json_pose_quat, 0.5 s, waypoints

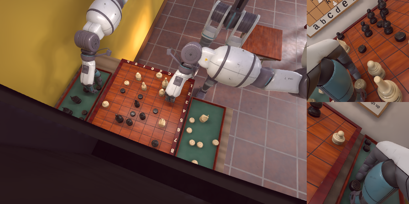R 731 -457 27, 1 1 -100, 98 20 1, 17, tips 21 32 153, 23 83 155, 9 54 88. L 575 -68 51, 1 0 -100, -99 -13 -1, 15, tips 21 -32 154, 24 -79 155, 8 -54 86. Base. Camera 890 30 754, -31 -21 -93, -53 85 -1
{"right": {"position": [0.731, -0.457, 0.027], "rotation": [0.001, 0.632, 0.775, 0.005], "gripper": 0.017, "thumb": [0.021, 0.032, 0.153], "index": [0.023, 0.083, 0.155], "middle": [0.009, 0.054, 0.088]}, "left": {"position": [0.575, -0.068, 0.051], "rotation": [0.002, -0.753, 0.658, -0.002], "gripper": 0.015, "thumb": [0.021, -0.032, 0.154], "index": [0.024, -0.079, 0.155], "middle": [0.008, -0.054, 0.086]}, "base": [0.000, 0.000, 0.000]}

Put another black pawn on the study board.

{"right": {"position": [0.732, -0.457, 0.024], "rotation": [0.004, 0.629, 0.777, 0.006], "gripper": 0.012, "thumb": [0.021, 0.035, 0.152], "index": [0.023, 0.080, 0.154], "middle": [0.009, 0.055, 0.086]}, "left": {"position": [0.575, -0.068, 0.062], "rotation": [0.002, -0.750, 0.662, -0.002], "gripper": 0.022, "thumb": [0.021, -0.029, 0.153], "index": [0.022, -0.087, 0.155], "middle": [0.008, -0.054, 0.089]}}
